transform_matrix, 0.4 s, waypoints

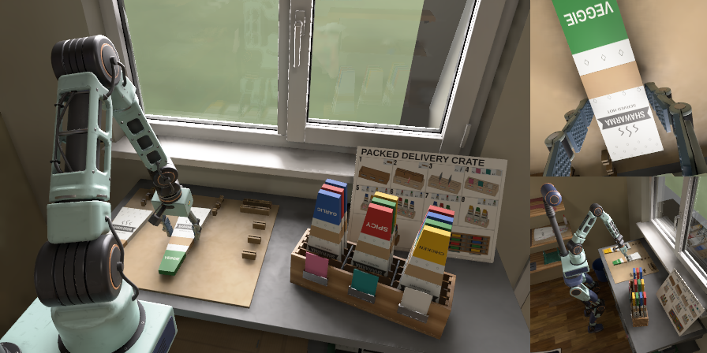R 501 61 41, 25 2 -97, -5 100 1, 75. Base. Camera -342 -384 846, 82 18 -55, 21 -98 -1
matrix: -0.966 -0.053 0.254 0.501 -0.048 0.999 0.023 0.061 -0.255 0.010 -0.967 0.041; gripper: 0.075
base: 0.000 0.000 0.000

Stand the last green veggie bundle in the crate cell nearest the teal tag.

matrix: -0.936 0.236 0.262 0.473 0.305 0.915 0.264 0.024 -0.177 0.327 -0.928 0.120; gripper: 0.071
